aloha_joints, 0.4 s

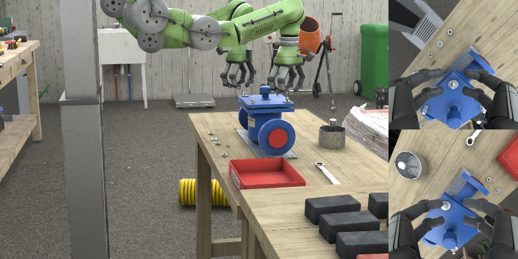R joints -16 -2 61 47 129 136 -73, 521 -72 990, -1 0 -100, -79 -62 1, 33, tips 18 -24 130, 18 25 131, -18 25 130, -18 -25 130. L joints -20 -29 62 79 120 148 2, 401 80 982, 1 0 -100, 75 67 0, 34, tips 18 25 131, 18 -25 131, -18 -25 131, -18 25 131. Torso joints 830. Base. Camera 0 -1634 1315, 14 95 -26, 99 -14 -1
[-0.356, -0.498, 1.087, 1.382, 2.090, 2.580, 0.036, 0.27, 0.018, 0.025, 0.131, 0.018, -0.025, 0.131, -0.018, -0.025, 0.131, -0.018, 0.025, 0.131, -0.279, -0.036, 1.064, 0.825, 2.250, 2.376, -1.280, 0.26, 0.018, -0.024, 0.130, 0.018, 0.025, 0.131, -0.018, 0.025, 0.130, -0.018, -0.025, 0.130, 0.830, 0.000, 0.000, 0.000]

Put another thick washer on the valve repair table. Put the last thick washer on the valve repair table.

[-0.369, -0.473, 1.111, 1.347, 2.055, 2.622, 0.062, 0.27, 0.018, 0.025, 0.131, 0.018, -0.025, 0.131, -0.018, -0.025, 0.131, -0.018, 0.024, 0.131, -0.278, 0.053, 1.006, 0.781, 2.290, 2.320, -1.319, 0.26, 0.018, -0.024, 0.130, 0.018, 0.024, 0.131, -0.018, 0.025, 0.130, -0.018, -0.024, 0.130, 0.830, 0.000, 0.000, 0.000]
